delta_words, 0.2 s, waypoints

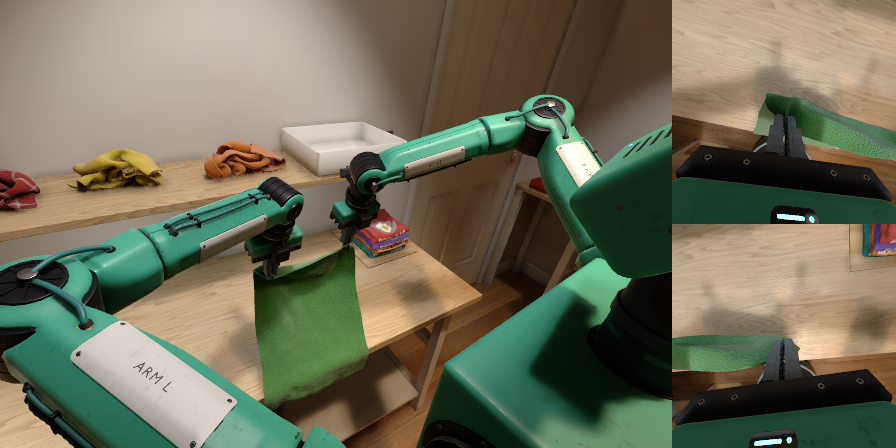R 57 468 728, -14 96 22, 83 -1 56, 3. L -118 487 609, -15 96 22, 83 0 56, 4. Base. Camera 757, 3 51 86, 100 -7 0

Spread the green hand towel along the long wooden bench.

R left 16 down 2 away 23 tipaway 2 tipleft 1 close 3 L left 15 down 1 away 23 tipaway 2 tipleft 1 close 4
